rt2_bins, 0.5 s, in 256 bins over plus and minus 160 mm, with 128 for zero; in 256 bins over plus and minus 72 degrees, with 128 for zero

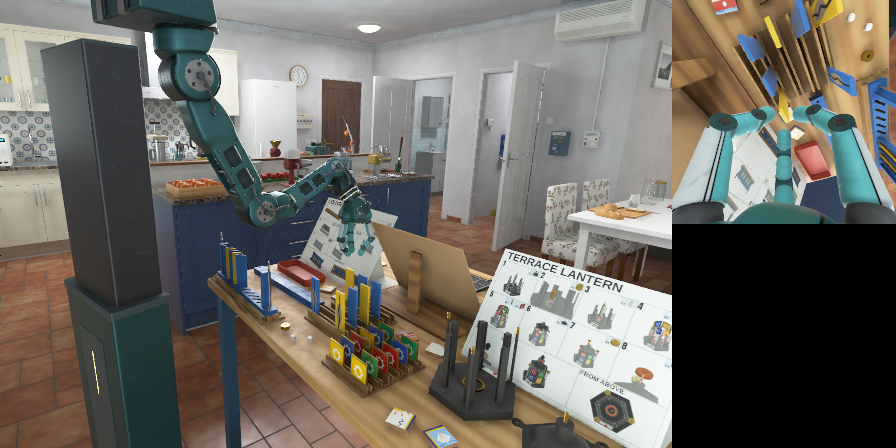R 501 -135 212, -1 1 -100, -34 94 1, 26, tips 0 -21 153, 18 11 153, -18 11 153. Base. Camera -419 -825 589, 75 62 -25, 64 -77 2

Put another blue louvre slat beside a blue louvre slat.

0 136 106 103 128 128 122 211 128 128 128 128 128 128 128 128 128 128 128 128
